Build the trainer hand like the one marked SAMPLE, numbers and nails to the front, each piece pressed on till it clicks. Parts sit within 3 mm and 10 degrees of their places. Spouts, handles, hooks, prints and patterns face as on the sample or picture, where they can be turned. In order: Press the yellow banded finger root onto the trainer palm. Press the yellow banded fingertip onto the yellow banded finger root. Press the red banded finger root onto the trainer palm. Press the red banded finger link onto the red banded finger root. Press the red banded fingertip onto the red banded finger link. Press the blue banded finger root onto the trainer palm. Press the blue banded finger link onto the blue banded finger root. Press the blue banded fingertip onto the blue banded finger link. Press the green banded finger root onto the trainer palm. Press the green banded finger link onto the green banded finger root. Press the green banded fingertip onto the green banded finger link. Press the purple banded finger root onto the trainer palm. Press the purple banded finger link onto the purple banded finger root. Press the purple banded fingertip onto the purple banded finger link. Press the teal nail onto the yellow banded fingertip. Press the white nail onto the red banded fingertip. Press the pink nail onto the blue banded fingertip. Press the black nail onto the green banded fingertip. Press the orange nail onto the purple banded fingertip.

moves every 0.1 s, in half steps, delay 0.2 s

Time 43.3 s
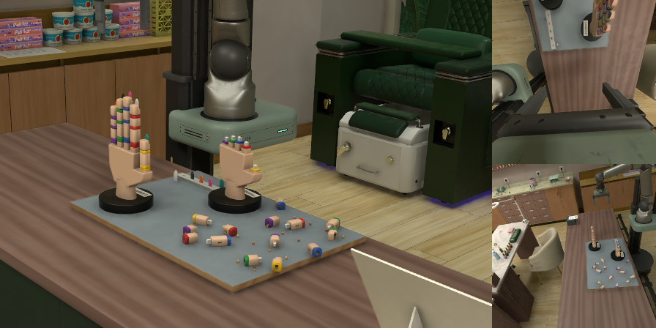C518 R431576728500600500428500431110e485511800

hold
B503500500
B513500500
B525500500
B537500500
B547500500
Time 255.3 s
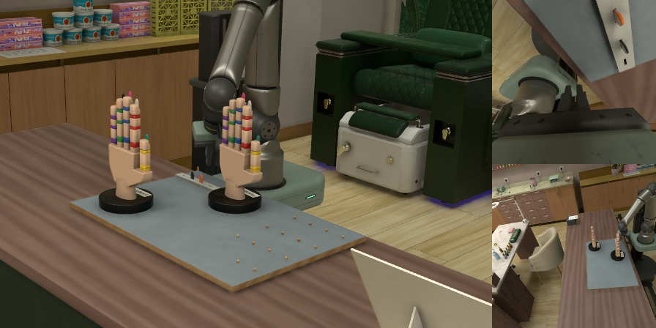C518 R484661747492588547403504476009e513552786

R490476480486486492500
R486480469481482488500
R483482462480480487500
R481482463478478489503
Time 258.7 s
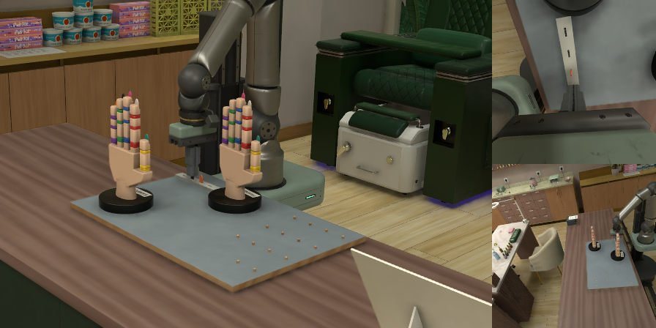C518 R473661724500600500423500436001e513552787

R505438494500502500500
R510420487
R517410478500502500500e535502514
R523408470e527502508
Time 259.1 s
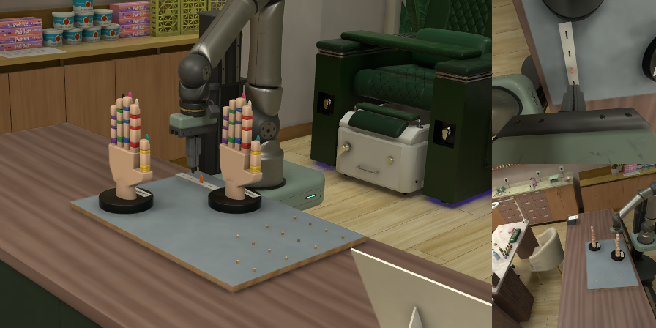C518 R473653723500600500423500436001e517552790

R527410465501502498500e513502502
R530412460
R533416457500504500500
R535418454
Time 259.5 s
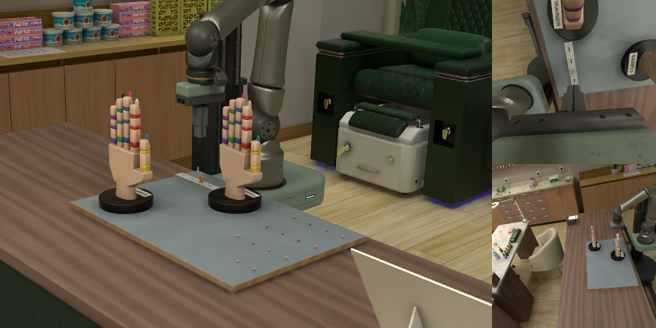C518 R478633717500600500422500437001e523552792

R536420452500502500500
R537422451
R541424446500502500500
R541430443500504497500
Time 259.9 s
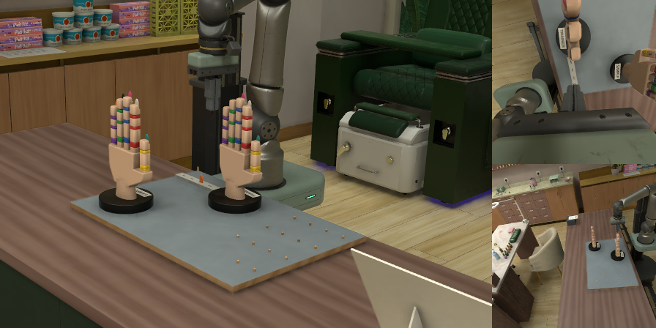C518 R485614707499600500421500439001e520552790

R541448443
R541468446500502500500
R529492462
R512512484
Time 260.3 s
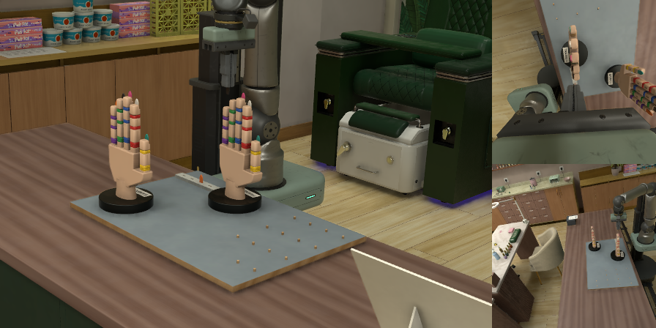C518 R494598695500600500420500440001e510553783

R504514495
R501510498
hold
R500502500
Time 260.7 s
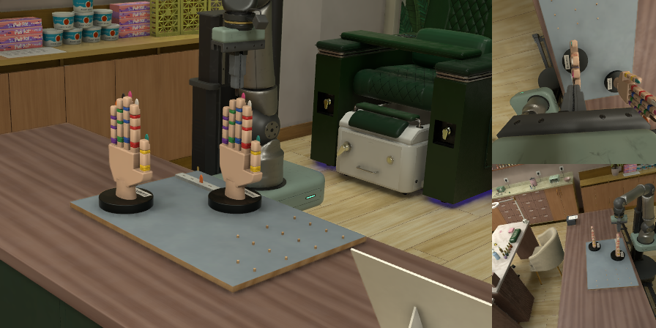C518 R499599690500600500419500441001e507553779

hold
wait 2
R500504500
R500508500
R500514500500502500500
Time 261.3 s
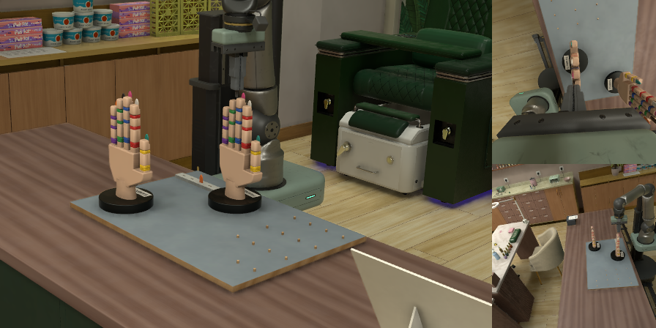C518 R498599690500600500419500441001e507553779

R500518500
R500520500
R500520500
R498520499
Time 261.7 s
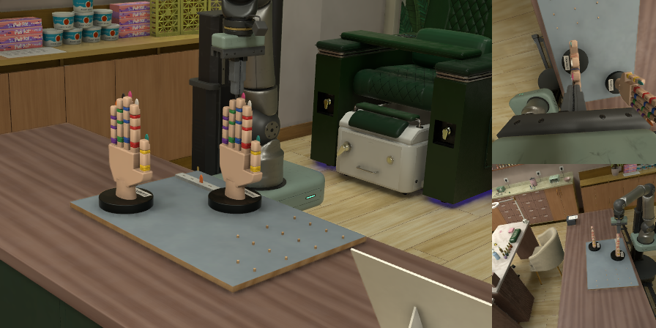C518 R499602690500600500419500442001e507553779

R498520499
R498526499
R500530500
R498530499
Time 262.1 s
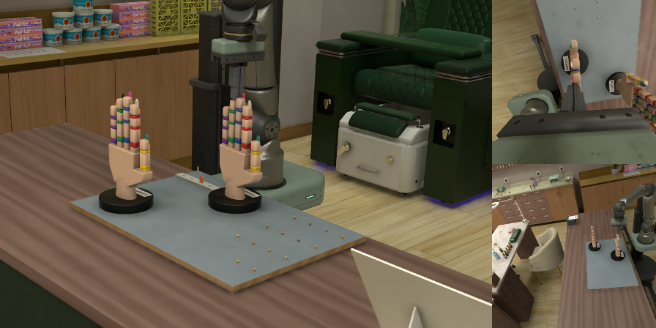C518 R498605690500600500419499441001e507553779

hold
hold
R498514499501500498500
R498502499500500500510
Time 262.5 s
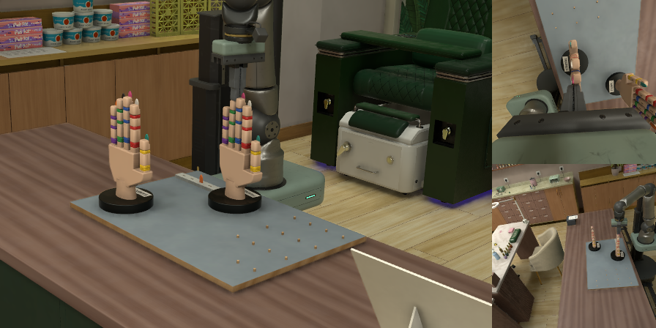C518 R499605690499600499419499441001e508553780

R500500500500500500506
R500500500
R500494500
R500486500500500500508
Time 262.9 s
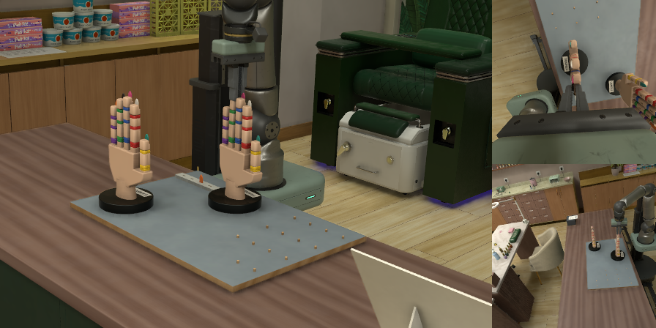C518 R498605690499600499419499441005e508553780

R500480500
R500480500
R500486500
hold
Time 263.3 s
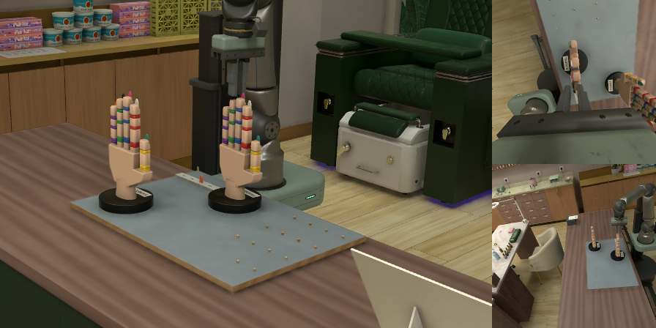C518 R498602690499600499419499441012e508553780

hold
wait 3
R494492508
R487486518500498500500
R476510535
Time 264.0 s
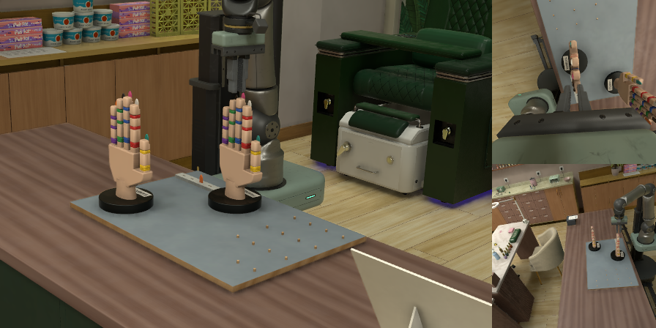C518 R498601690499600499419499441012e508553779

R467542547500496500500
R461562551500494500500
R463574549500494500500e542500527
R467578547502494501500e537500521
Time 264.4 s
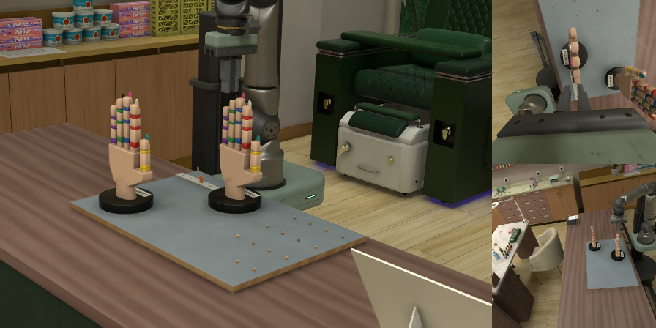C518 R493604697500600499420499440012e513552785

R469580544502496501500e526500515
R471582541501496498500e516500509
R473584539500494500500
R475586533500494500500
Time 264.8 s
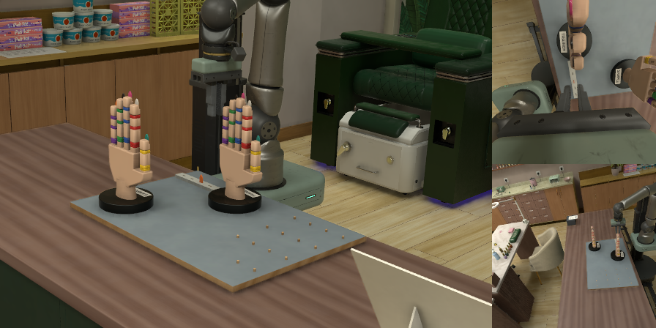C518 R486621707500600499423499436012e521552790

R478586529500494500500
R483586522
R490582517502496501500
R493562510
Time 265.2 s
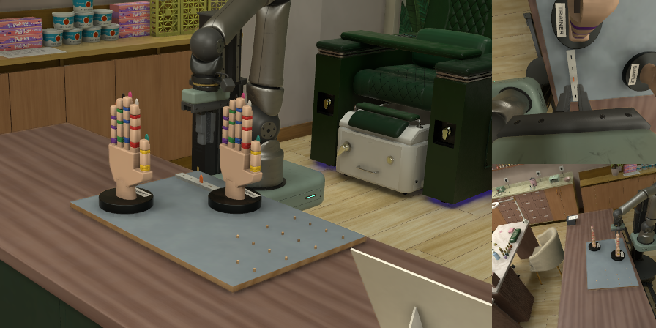C518 R480640715500600500426500433012e520552791

R498538503500498500500
R500518500
R500506500
hold
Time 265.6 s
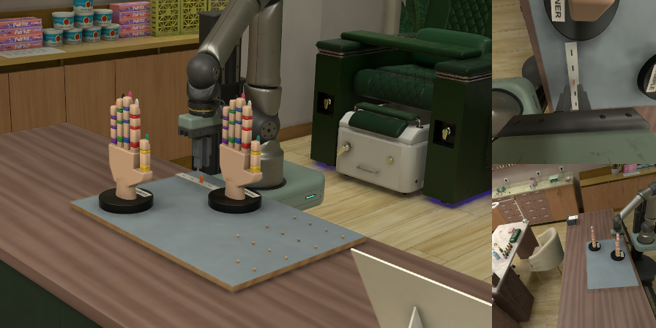C518 R478654717500600500427500431012e515552788

hold
R500510500500504500500
R499522502500508500500
R499528502500506500500
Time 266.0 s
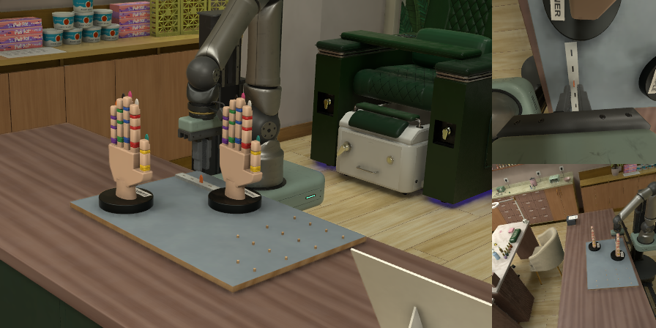C518 R478655717500600500427500432012e514552787

R500524500
R500514500
hold
hold
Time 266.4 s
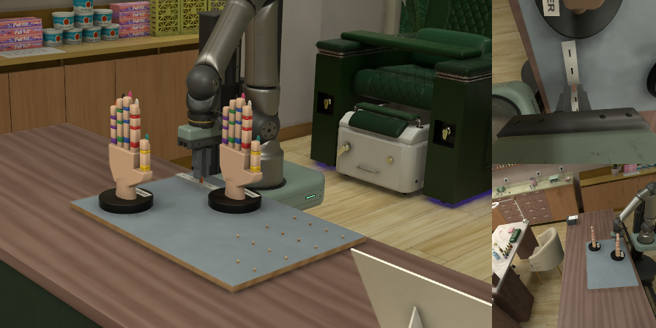C518 R478661718500600500425500434012e511552786

R500500500500500500487
hold
hold
hold
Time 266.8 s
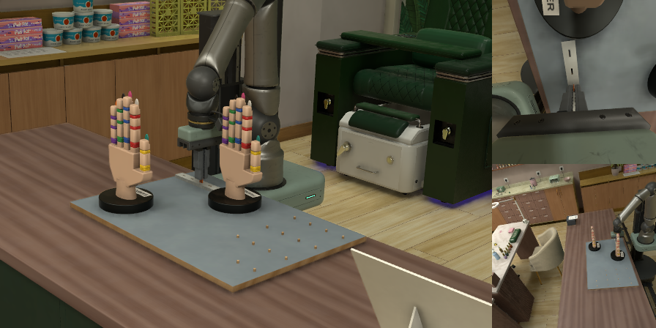C518 R478661718500600500425500434001e511552785

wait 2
R500480500
R500456500
R502436497500502500500
R503422492
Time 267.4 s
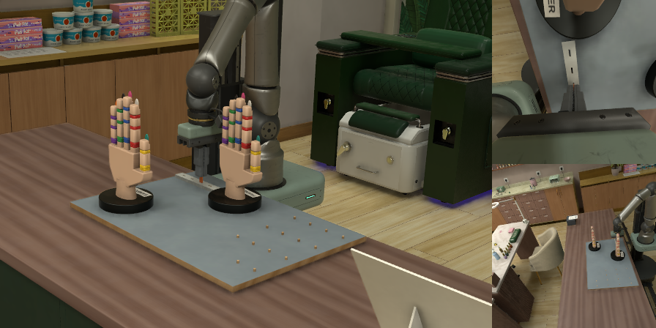C518 R478658718500600500425500434001e512552786

R510412487500502500500e538502516
R514408481500504500500e533502510
R518410476500504500500
R522412471500504500500
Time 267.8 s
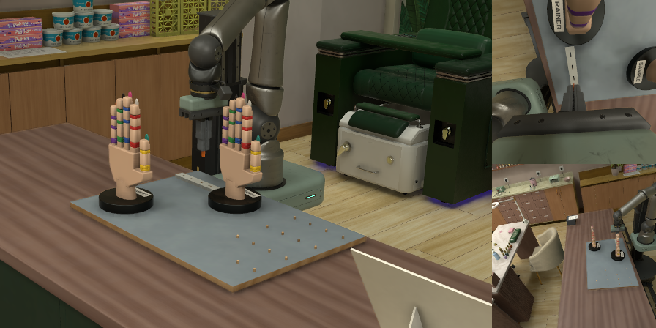C518 R480640715500600500424500436001e520552790

R525414467500504500500
R526416462501504498500
R529418459501504498500
R531424456500504500500
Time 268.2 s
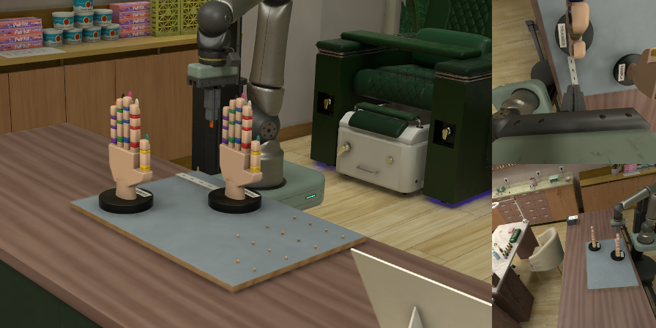C518 R485620709500600500422499438001e522552791

R535438451500504500500
R536456449500504500500
R525482464
R512504481
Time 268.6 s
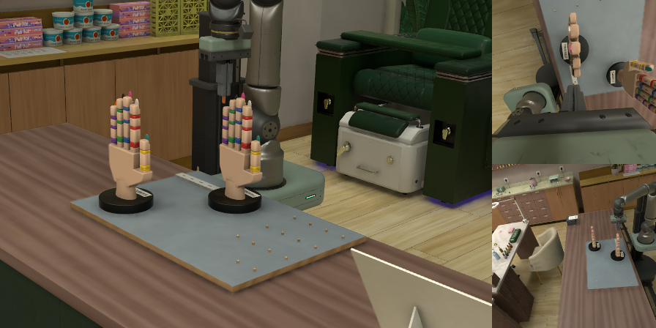C518 R492604699500600500420500441001e515552787

R504510491
R502508497
R500506500
hold
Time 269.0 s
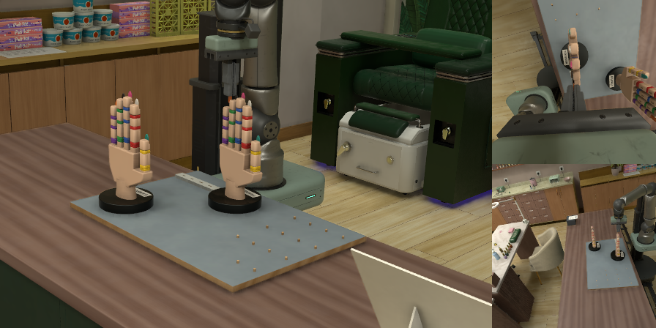C518 R495604695500600500419500441001e511552783

hold
hold
R499504502
R499508502
R500514500
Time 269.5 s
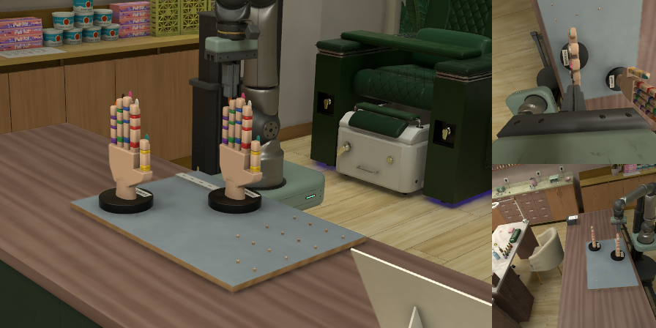C518 R495605695500600500419500441001e511552783

R500518500
R500518500
R500518500
R500520500
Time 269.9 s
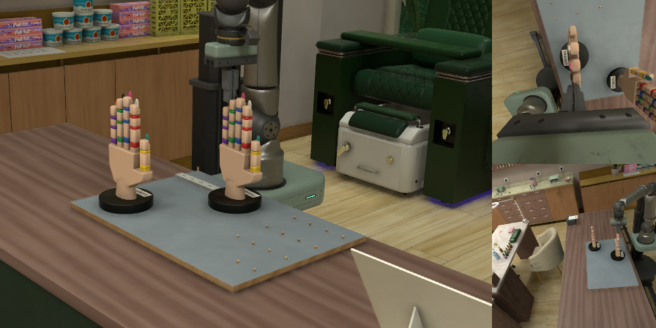C518 R495608695500600500419500441001e511552784

R500520500
R500528500501502498500
R500532500
R498530499501500498500
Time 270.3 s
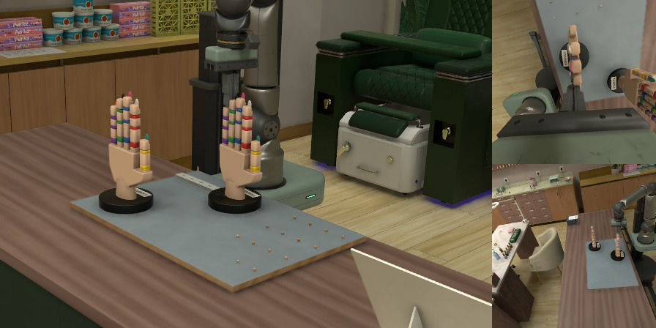C518 R495610695500600499419499441001e512552784

hold
hold
R500514500501500498500
R500502500500500500510
R500500500500502500506
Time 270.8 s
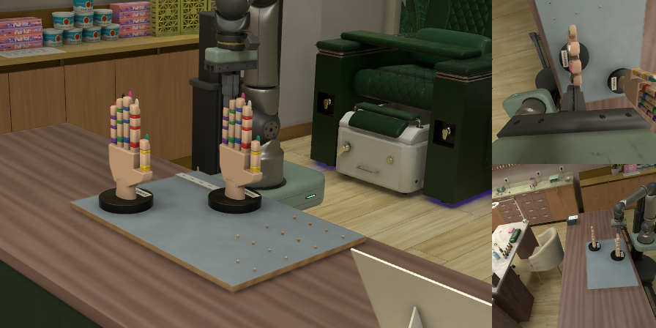C518 R495611695500600499419499441001e512552784

hold
R500494500
R500488500500500500508
R500480500
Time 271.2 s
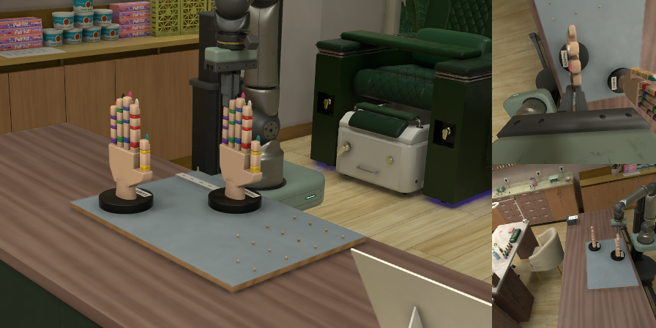C518 R495610695500600499419499442005e512552784

R500478500
R500486500
hold
hold
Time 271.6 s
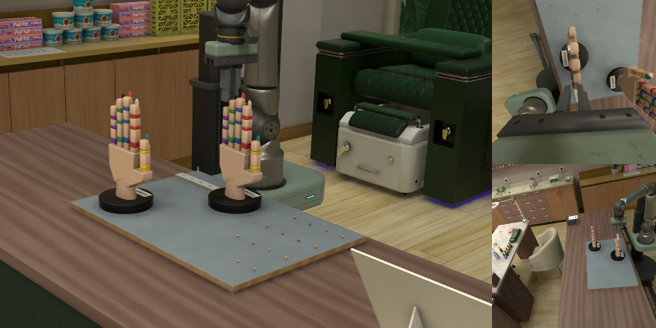C518 R495607695500600499419499442013e512552784

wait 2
R500484500
R500464500500500500540
R500450500500500500540
R500444500500500500540
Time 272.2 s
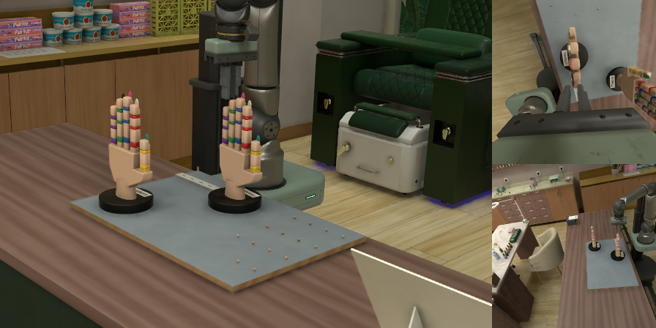C518 R495605695500600499419499442013e512552784

R500440500500500500540
R500440500500500500540
R498450499500500500540
R500462500500500500532
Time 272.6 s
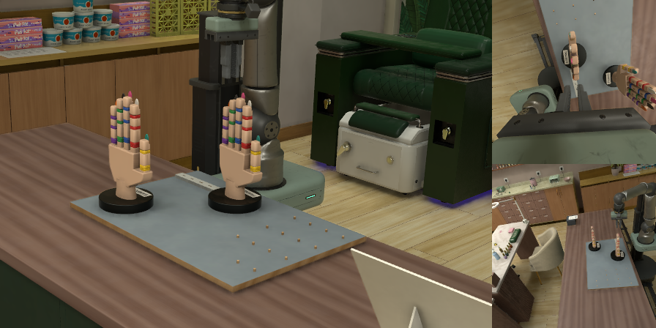C518 R495592695500600498419499442013e511552783

R500478500
hold
hold
hold
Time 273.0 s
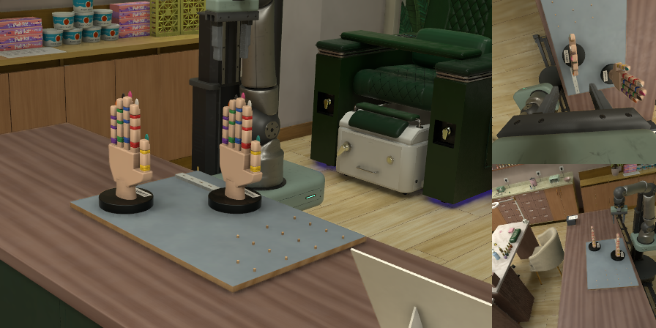C518 R495583695500600498419499442059e509553781

hold
hold
hold
hold
